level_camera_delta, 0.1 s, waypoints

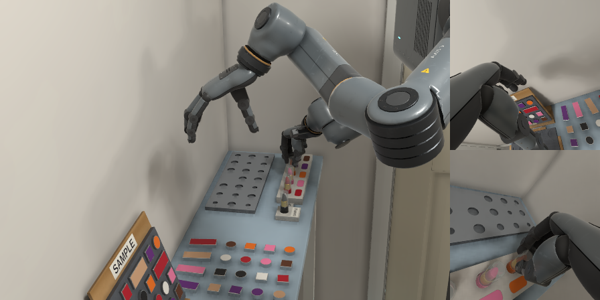R 159 768 1575, -5 100 8, -45 -9 89, 10, tips 16 35 122, 25 61 125, 6 61 124, -13 42 57. L -24 457 1090, 0 100 0, 100 0 6, 96, tips 17 13 122, 29 -106 123, 6 -107 125, -18 -107 121. Base. Camera 821, -2 42 91, 100 4 0

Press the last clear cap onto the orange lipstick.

R502514502500500497490t508544473i498475488m500477486r500499501 L498500503500500500500 B500500500
